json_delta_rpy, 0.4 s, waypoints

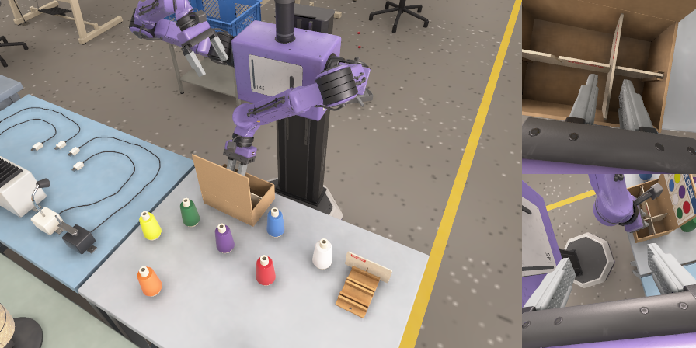R 293 -132 386, 8 52 -85, 99 -16 0, 94. L 434 -7 66, 50 -3 -87, -7 -100 0, 30. Base. Camera 1154 535 1007, -59 -36 -72, -47 88 -5

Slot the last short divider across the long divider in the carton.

{"right": {"position": {"x": -0.2, "y": 0.1, "z": 0.0}}, "left": {"position": {"x": 2.6, "y": 8.6, "z": 51.1}, "rotation": {"roll": 0.0, "pitch": 0.0, "yaw": 3.1}}, "base": {"forward": -0.1, "left": 0.0, "turn_left": 0.0}}
